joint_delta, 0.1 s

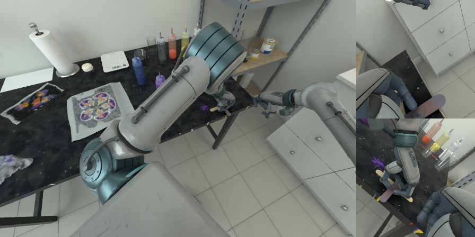R joints 86 20 95 69 -64 -67 -7, 627 51 101, 3 -2 -100, 36 93 0, 14, tips 17 25 104, 17 71 105, 6 36 87, -8 31 78, -19 32 70. L joints 125 -9 -17 93 -94 41 68, 610 188 2, -6 -11 -99, -93 37 1, 0, tips 17 -32 105, 19 -59 105, 7 -32 70, -8 -29 64, -17 -31 57. Torso joints 709. Camera 101 50 593, 40 39 -83, 70 -72 0

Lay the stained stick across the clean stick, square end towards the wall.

R500499500498501500499500t500500500i500501500m500500499r500500499l501500500 L488503503494514495488500t499497497i501507496m500500500r500500498l501501501
